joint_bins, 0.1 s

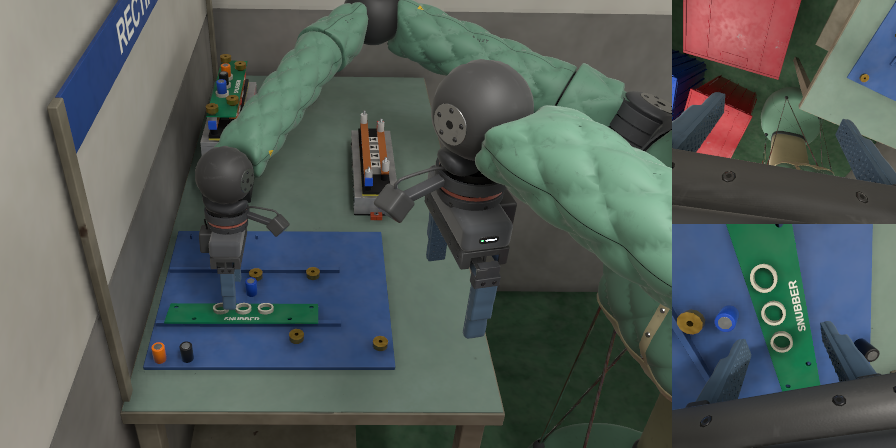R joints 109 40 -112 97 -73 72 64, 828 -163 67, 3 13 -99, 19 97 13, 70. L joints 135 50 -104 114 -56 97 -117, 606 210 368, 0 0 -100, 0 -100 0, 110. Torso joints 507. Base. Camera 853 729 876, -17 -77 -61, -98 21 2

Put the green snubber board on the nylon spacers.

128 128 128 128 128 128 128 162 128 128 128 128 128 128 128 255 128 128 128 128
